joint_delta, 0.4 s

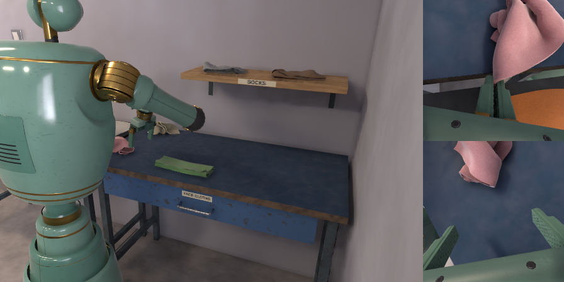R joints 62 28 -73 105 92 -99 22, 435 -46 862, 5 25 -97, 98 -19 1, 110. L joints 62 29 -63 46 134 -98 -74, 534 197 801, -21 -63 -75, -95 32 0, 3. Torso joints 326. Base. Camera -701 -826 1390, 87 34 -36, 37 -93 2

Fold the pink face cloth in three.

R480522520512490533461468 L506554478643447550602501 B500500500
